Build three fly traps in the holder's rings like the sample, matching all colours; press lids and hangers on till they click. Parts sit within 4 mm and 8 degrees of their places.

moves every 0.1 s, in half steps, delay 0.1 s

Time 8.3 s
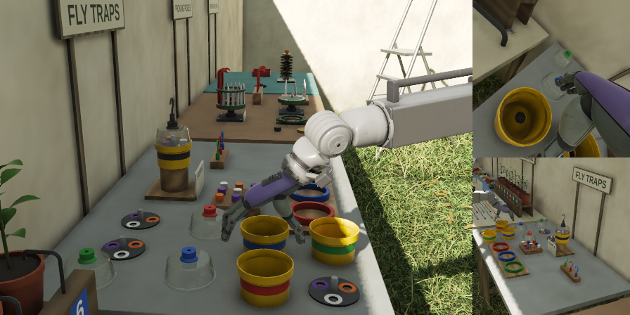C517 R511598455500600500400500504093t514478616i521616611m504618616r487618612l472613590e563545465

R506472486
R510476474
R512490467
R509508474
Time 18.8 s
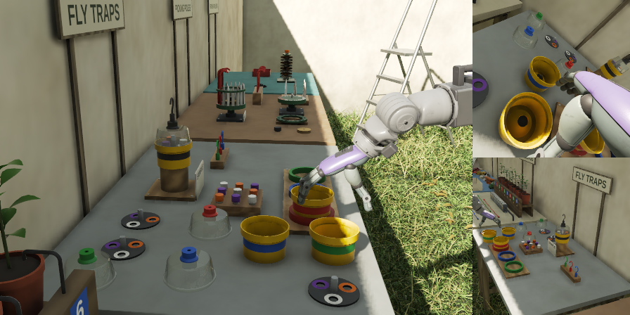C517 R551596486500600500402500522093t515477616i521615611m504618615r488618611l471613590e603543489

R503510491
R502502499
hold
hold
R501512502
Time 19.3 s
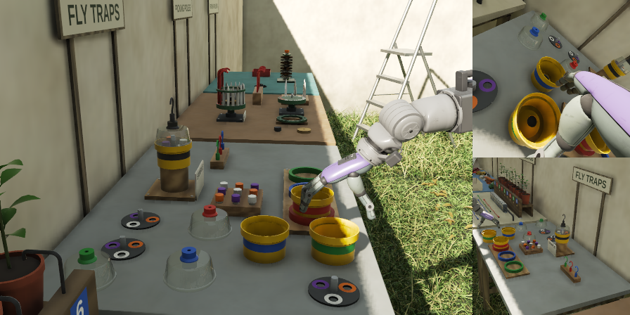C517 R551598485500600500402500522093t515477616i521615611m504618615r488618611l471613590e603544487

R499526503
R499538503
R501542502
R503538501
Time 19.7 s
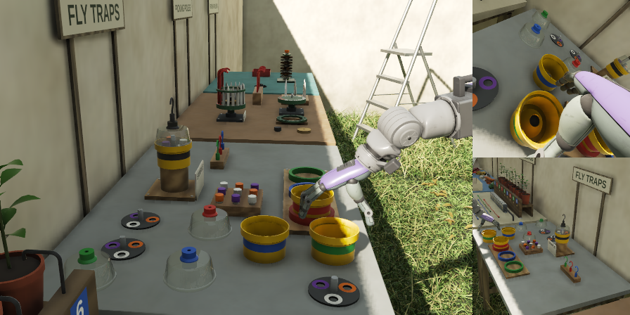C517 R551604485501600500402501522093t515477616i521615611m504618615r488618611l471613590e603550487

R503530501
R501516502
R501506502
hold
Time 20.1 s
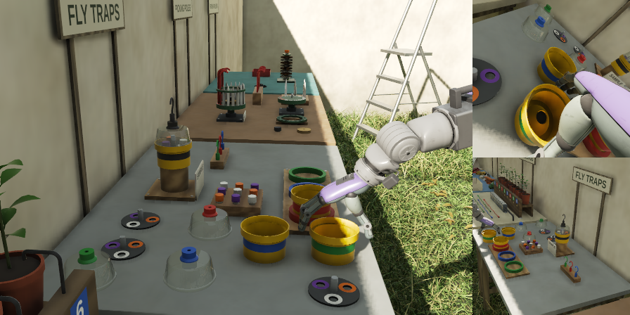C517 R551609485500600500402500522093t515477616i521615611m504618615r488618611l471613590e603553487

hold
hold
Rt500504501i500499501m500496502r500498502l500497503
Rt500505502i500497502m500494503r500496503l500495504
Rt500505502m500494503
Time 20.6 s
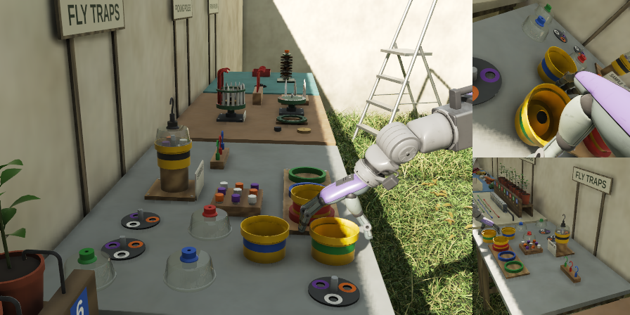C517 R551609485500600500402500522093t515480616i521614612m504615617r488616613l471610592e603553487

Rt500504502i500497503m500496503r500495503l500495503
Rt500502501i500497502m500496502r500495503l500495504
Rt500501501i500497503m500496503r500495503l500495504
Rt500501501i500495503m500496503r500496503l500496503
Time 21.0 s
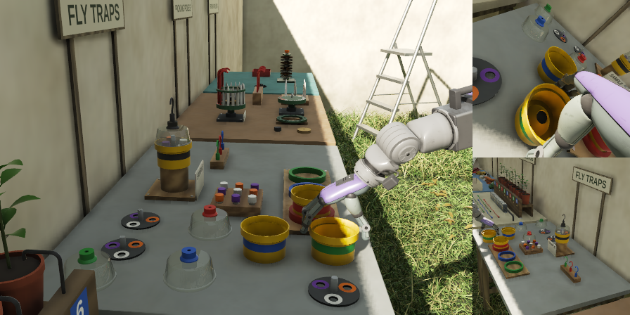C517 R551609485500600500402500522093t515484618i521611615m504609620r488610617l471604597e603553487

Rt500503502i500495503m500496503r500496503l501496503
Rt500504502i500493504m500495502r500494502l501496502
Rt500504502i500494503m500494501r500492501
Rt500505502i500498501m500495500
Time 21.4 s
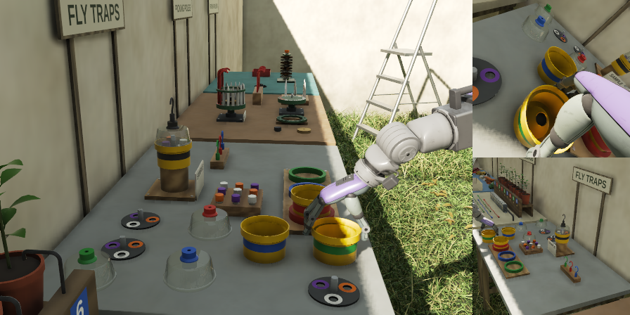C517 R551609485500600500402500522093t515486620i521606618m504604623r488603620l472599600e603553487

Rt501500500i500499500m500496500r500496500l500501500
Rm500496500r500496500
Rt500505501i500496501m501500500r500498500l499500500
Rt499513503i500493502m500499500l500497502
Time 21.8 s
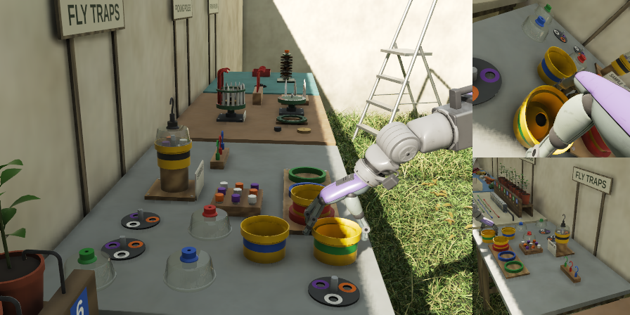C517 R551609485500600500402500522093t516486620i521606618m504600623r488598620l472600599e603553487

Rt499520504i500491503m500498500
R501486502t499519503i500490503m500495501r500497501
R501466502m500494501r500496501
R502436508501500502500i499488504
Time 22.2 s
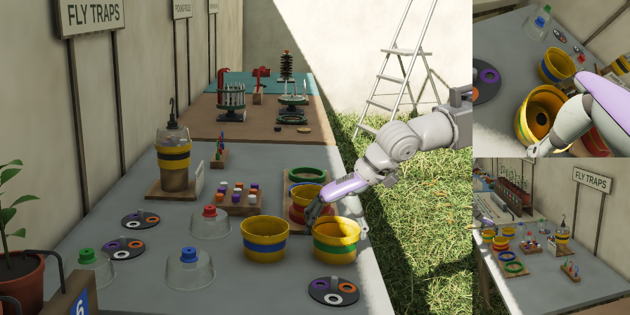C517 R551607485501600500402501522093t515489621i522605618m504601623r488599620l472597601e603551488

R502410518i499489503
R502402546500502500500
R503408581500504500500
R504426610500504500500
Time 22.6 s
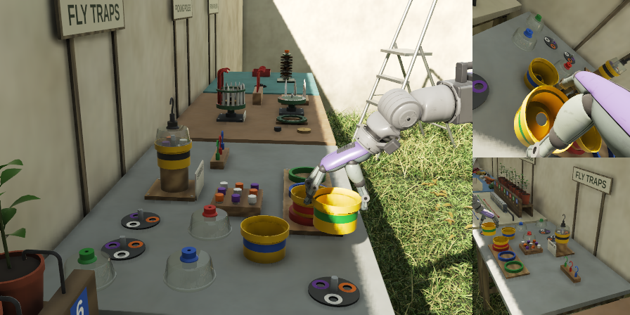C517 R551591491500600500403500523093t515489621i522605618m504601623r488599620l472597601e604540491

R503448627501506502500
R502466638501506502500
R503482640502506499500
R503492642502506499500
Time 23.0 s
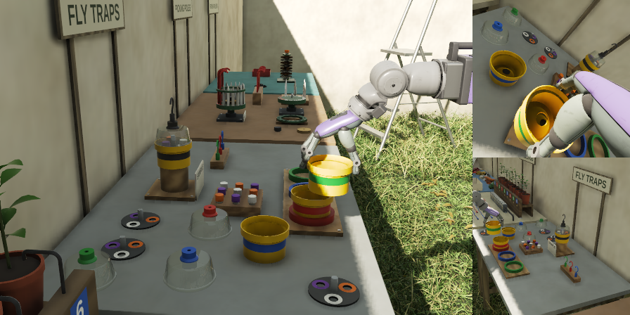C517 R552581520500600500404500527093t515489621i522605618m504601623r488599620l472597601e605531515

R505500639502506499500
R505506639501506502500t498517502
R503512642501508502500
R503516642501508497500
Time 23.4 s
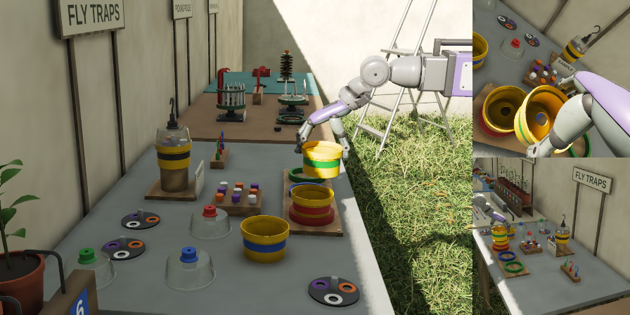C517 R552582548499600499405499531093t515489621i522605618m504601623r487599620l472597601e604532537

R503520640500506494500
R501526640499506492500
R502530636498506492500
R502532630497506490500
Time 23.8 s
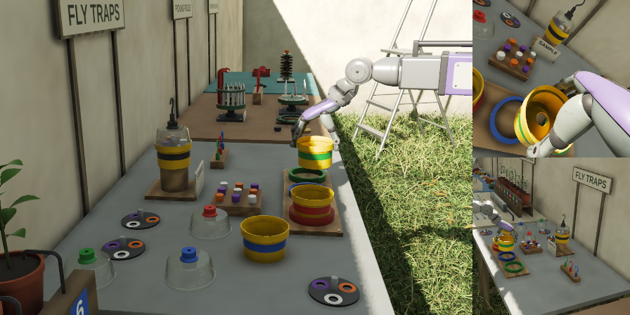C517 R553587576504600498406505535093t515489621i522605618m504601623r487599620l472597601e600535560

R502534619499506490500
R499536597499506490500
R500534565499504490500
R501524535
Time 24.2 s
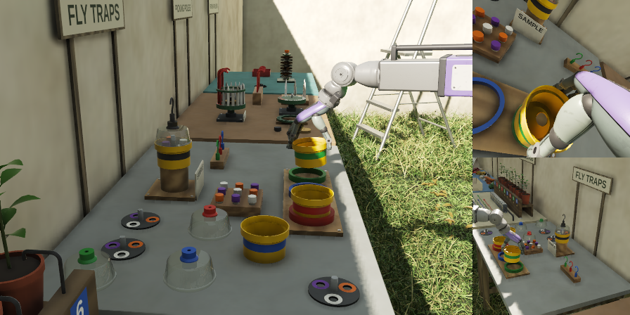C517 R553595596511599495408512538093t515489621i522605618m504601623r487599620l472597601e595540578

R502510514499500498500
hold
hold
hold
Ri498489503r502496501
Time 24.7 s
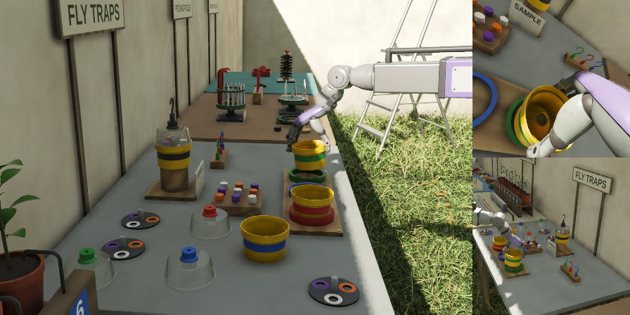C517 R553596598512599495408513537093t515489621i521605618m504601623r488599620l472597601e595541580

R499498498
hold
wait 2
R497512499499500498500
R492526496497500497500
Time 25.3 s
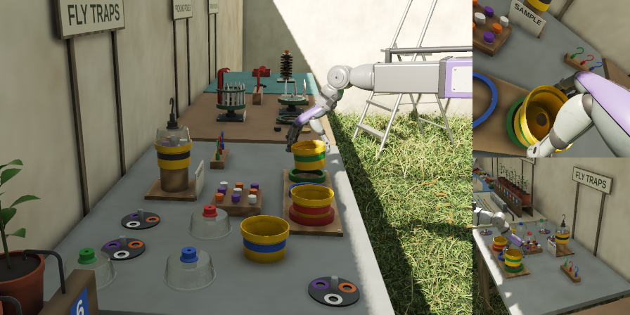C517 R553597598512599495408513538093t515489621i521605618m504601623r488599620l472597601e594541580

R489524499
R490514503
R495506504501500502500
R496504501502500506500
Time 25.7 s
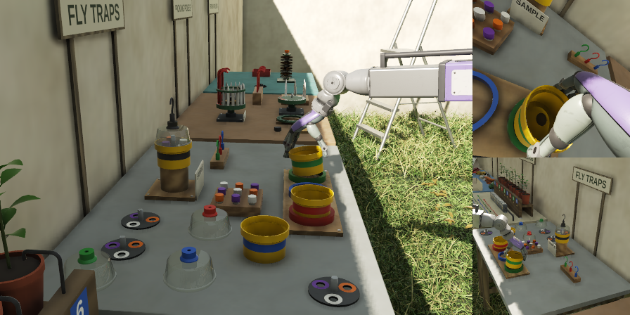C517 R551601598514599493408515537093t515489621i521605618m504601623r488599620l472597601e592545581

R504506499504500511500
R510510497507500515500t498517502i499490503r501497500
R511516496507500517500
R513520494507500515500
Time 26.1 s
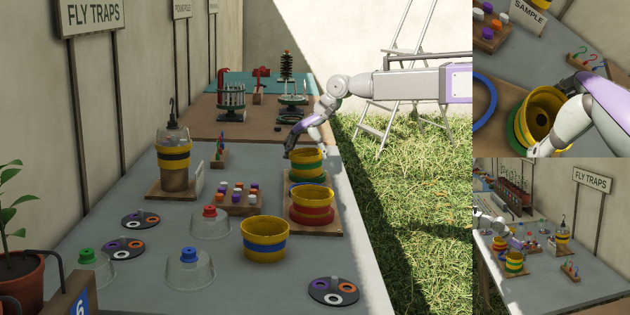C517 R551603597506600497408507538093t515488621i521605619m504600623r488598620l472597601e597548578

R509514495
R506510498
Rr501496501
hold
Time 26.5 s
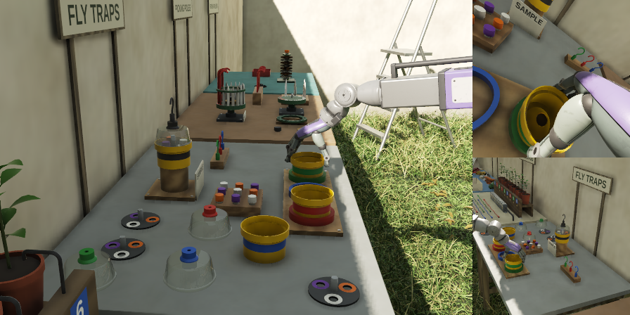C517 R552606597501600499407502538093t514488621i521605619m504600623r488598619l472597601e600551577

hold
Rt499508502i499495502m500498501r500498500
Rt499500500i500501500m500501500r500500499
Rt500499500r500501500
Ri500501500l500501499
Rt500500499m500501500r500501501
Rt500499499i500501499r500501500l500502499
Rt500495496i500504496m500506498r501505500l500504498
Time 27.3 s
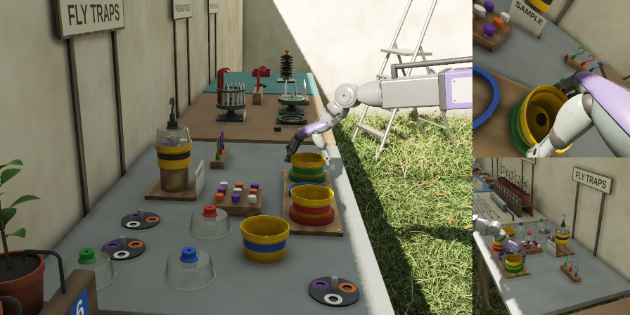C517 R552606597501600499407502538093t514486620i521607618m504603623r488600620l472598601e600551577

Rt500491494i500510492m500512494r500513496l500510494
Rt498491495i500508494m500514493r500514494l500514490
Rt501495497r500509495
Rt501499500m500504497r500507495
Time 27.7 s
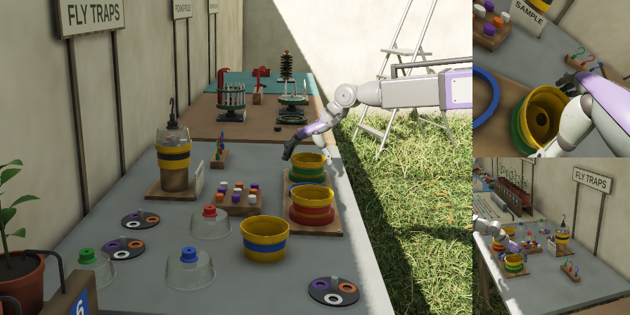C517 R552606597501600499407502538093t512477615i522616611m504616617r488614615l472611592e600551577

hold
R498494488m500500499
R490488470
R482482443
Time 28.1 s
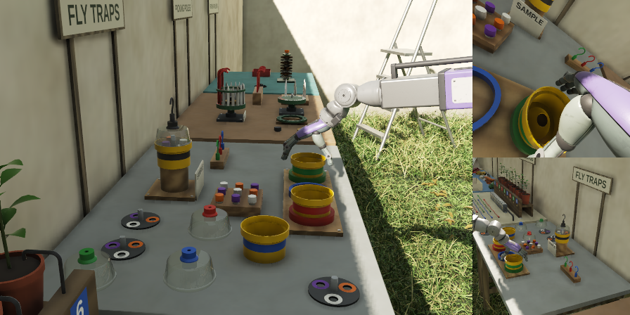C517 R552606596501600499407502538093t514477616i522616611m504617615r488618612l472613590e599551576

R471480415
R463480392
R459480379501500502500
R457480373
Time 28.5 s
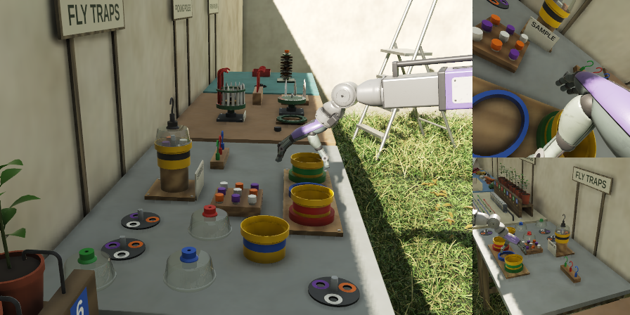C517 R544601574501600499408501538093t514477616i522616611m504617615r488618611l472613590e594547558

R456482369
R456484369501500502500
R457486371
R456486369
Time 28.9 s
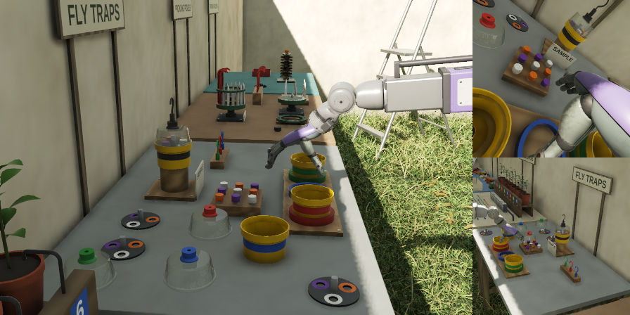C517 R535598548500600500408500538093t514477616i522616611m504617615r488618611l472613590e587545535

R457486371
R457486371
R457488371
R455490372
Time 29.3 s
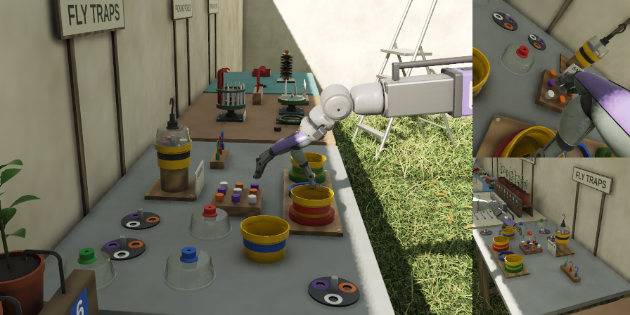C517 R526596522500600500408500538093t514477616i522616611m504617615r488618611l472613590e578543513

R454494370
R458496375
R461500386
R469506409
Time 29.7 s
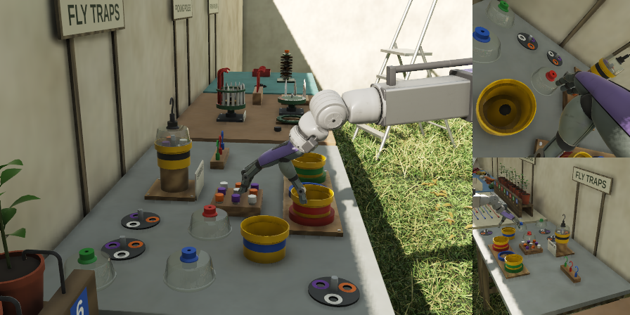C517 R518595499500600500408500538093t514477616i522616611m504617615r488618611l472613590e571543497

R480514437
R491514465
R498508486
hold
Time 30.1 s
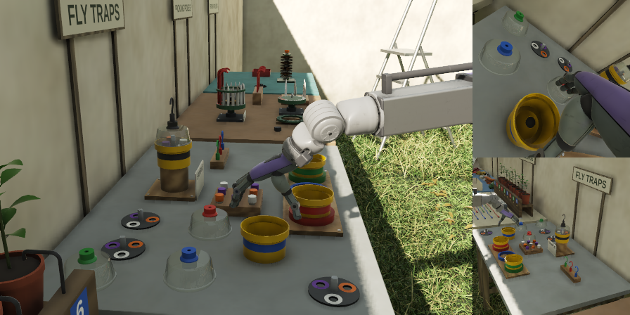C517 R514598487500600500408500538093t515477616i522616611m504617615r488618611l472613590e566545484

hold
hold
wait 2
R502496506
hold
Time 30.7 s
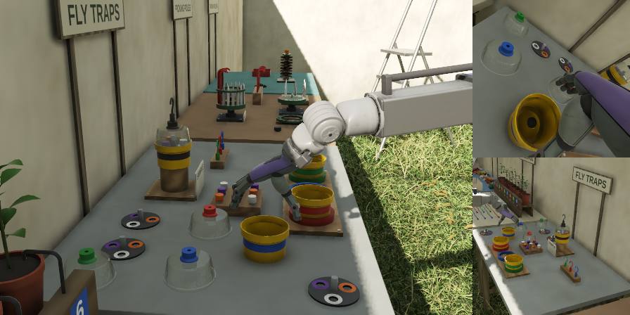C517 R514598487500600500408500538093t515477616i522616611m504617615r488618611l472613590e566545484

hold
hold
R503512501
R503526501
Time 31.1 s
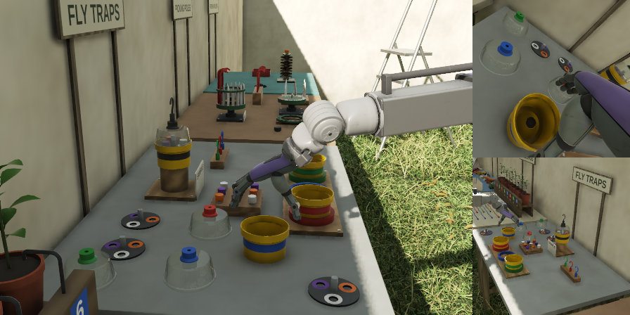C517 R514598487500600500408500538093t515477616i522616611m504617615r488618611l472613590e566545485

R503536501
R503540501
R503538501
R503530501
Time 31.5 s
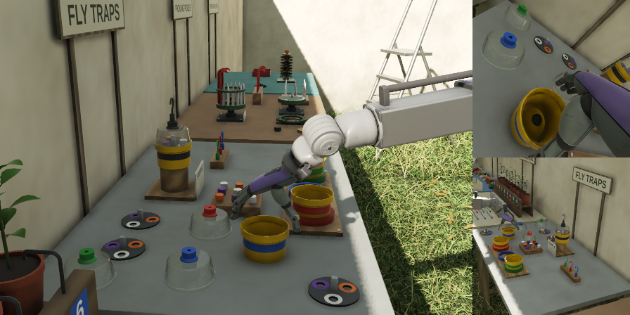C517 R514607487500600500408500538093t515477616i522616611m504617615r488618611l472613590e566553485

R503518501
hold
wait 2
Rt500504501i500497502m500497502r500497502l500497503
Rt500505502i500495503m500496503r500495503l500496504
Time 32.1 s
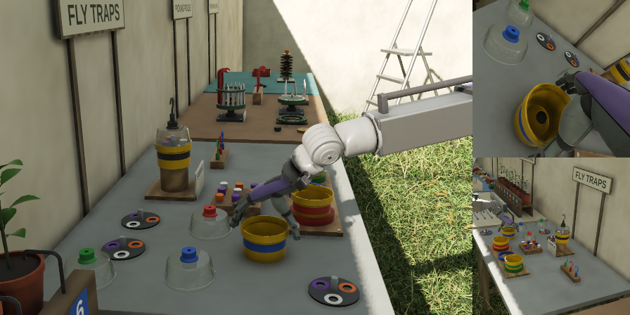C517 R514609487500600500408500538093t515477616i522616611m504617615r488618612l472612590e566555484

Ri500495503m500496503r500495503l500496504
Rt500503502i500496503m500496503r500496503l500496503
Ri500497502m500496503r500497502l500496503
Rt501502501i500496503m500495503r500496503l500494504
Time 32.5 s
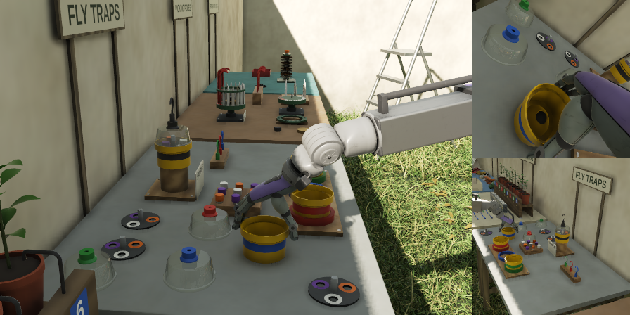C517 R514609487500600500408500538093t514483618i521610615m504611619r488612616l472606595e566555484

Rt501502501i500495503m500495503r499495503l500493504
Rt500503502i500495503m500495503r499495503l500495503
Rt500504502i500494503m500495502r500494502
Ri500496502m500494501r500494501
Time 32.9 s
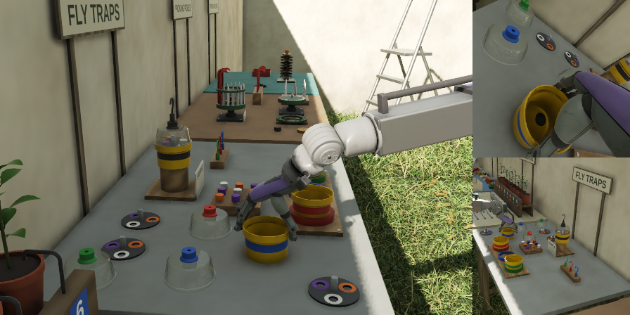C517 R514609487500600500408500538093t515485620i521606618m504605623r487606619l472600599e566555484

Rt500499499i500499500m500495500r500495500
Rr500495500
Rm500496500r500495500
R501498502m500496500r500495500
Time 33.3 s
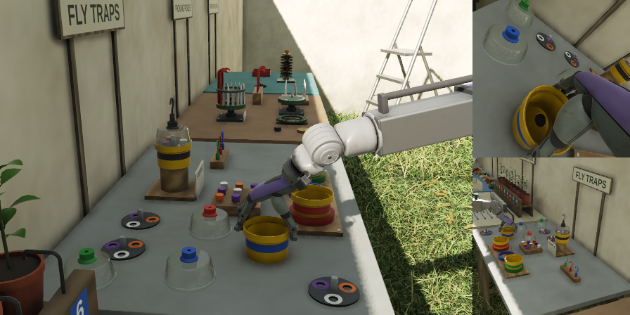C517 R514609487500600500408500538093t515484619i521606618m504600623r487600619l472600599e566555484

Rm500496500r500495500
Rm500501500r500495500
Rt500508502i500495502m500499500r500501500l500498501
Rt500514503i500492502m500498500l500496502
Rt500518504i499490503m500495500
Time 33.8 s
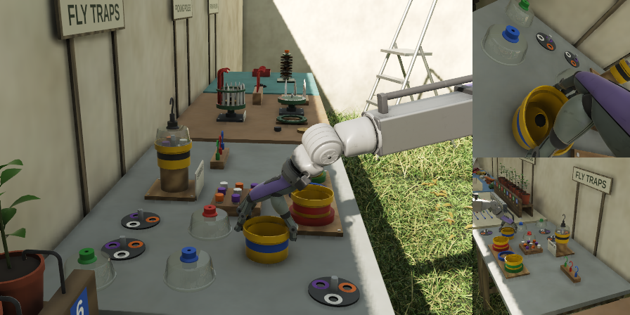C517 R514609487500600500408500538093t515487620i522605618m504599623r487596619l472598600e566555484

Rt500515503i499489504m500493501
R503488503t499513502m500491501r500499500
R504468507501502502500i500487504
R511442522t498512501i500488503r500499500
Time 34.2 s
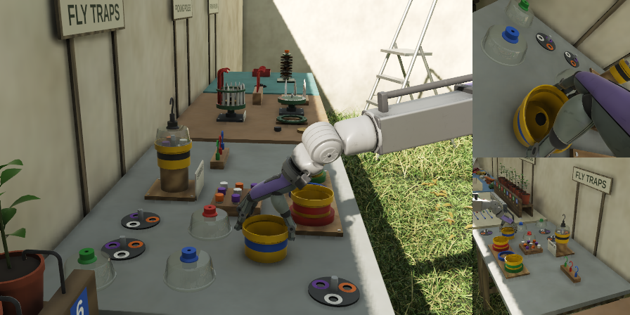C517 R514608487500600500408500538093t516488621i521606618m504600623r487597619l472596601e566554485

R520420544500504500500
R533414571500504500500
R544422593500506500500r500498500
R553434607500508500500
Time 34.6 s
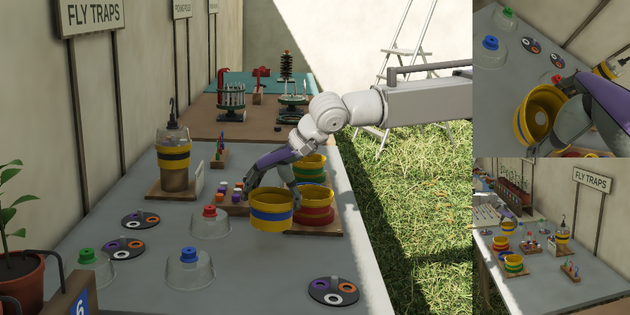C517 R519593498500600500409500541093t516488621i521605618m504600623r487597619l472596601e570542491

R556446614500508500500
R557458620500508500500t497512501r500500501
R556468623500508500500
R557478627499508498500
